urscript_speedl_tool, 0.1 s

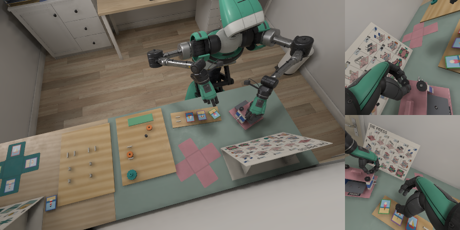R 202 809 483, 30 95 8, 25 1 -97, 31, tips 15 24 124, 24 70 126, 6 69 125, -10 41 65, -21 39 59. L 421 899 426, 1 100 -1, 37 0 93, 16, tips 24 -32 124, 23 -65 125, 5 -59 124, -10 -41 56, -22 -41 51. Base. Camera 1021, -3 90 43, 100 4 0

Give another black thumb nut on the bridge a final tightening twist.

speedl(in_tool([0.000, 0.000, 0.000, 0.00, 0.00, 0.00]), a=5) # right
rq_move(174) # right
set_thumb([0.000, 0.000, 0.000]) # right
set_index([0.000, 0.000, 0.000]) # right
set_middle([0.000, 0.000, 0.000]) # right
set_ring([0.000, 0.000, 0.000]) # right
set_little([0.000, 0.000, 0.000]) # right
speedl(in_tool([0.000, 0.000, 0.000, 0.00, 0.00, 0.00]), a=5) # left
rq_move(208) # left
set_thumb([0.000, 0.000, 0.000]) # left
set_index([0.000, 0.000, 0.000]) # left
set_middle([0.000, -0.010, 0.003]) # left
set_ring([0.000, 0.000, 0.000]) # left
set_little([0.000, 0.000, 0.000]) # left
set_base([0.000, 0.000, 0.00])
